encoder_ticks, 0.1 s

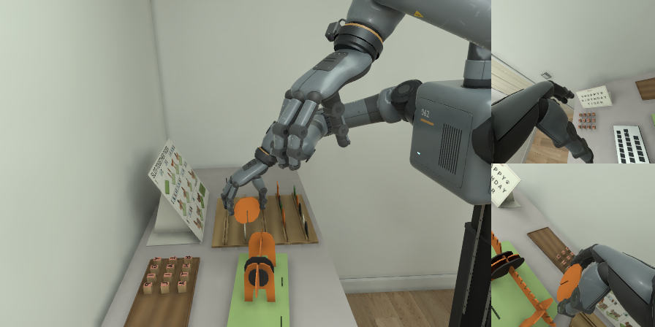R joints 51 54 -56 116 37 -77 64, 599 -109 227, 1 -3 -100, 100 10 1, 72, tips 16 3 124, 28 91 124, 6 90 125, -16 85 121. L joints 100 95 -66 95 -95 92 -135, 539 333 533, 0 0 -100, -91 -42 0, 96, tips 17 13 122, 29 -106 123, 6 -107 125, -18 -107 121. Torso joints 769. Base. Camera 686 844 701, -9 -94 -34, -99 11 -4
2623,2660,1410,3364,2475,1173,2772,72,16,3,124,28,91,124,6,90,125,-16,85,121,3181,3134,1298,3127,969,3090,517,96,17,13,122,29,-106,123,6,-107,125,-18,-107,121,769,0,0,2048

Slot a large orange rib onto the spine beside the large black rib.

2664,2567,1366,3334,2421,1064,2906,57,17,6,124,28,88,125,6,90,125,-16,85,121,3180,3136,1297,3129,969,3087,518,96,17,13,122,29,-106,123,6,-107,125,-18,-107,121,770,0,0,2048
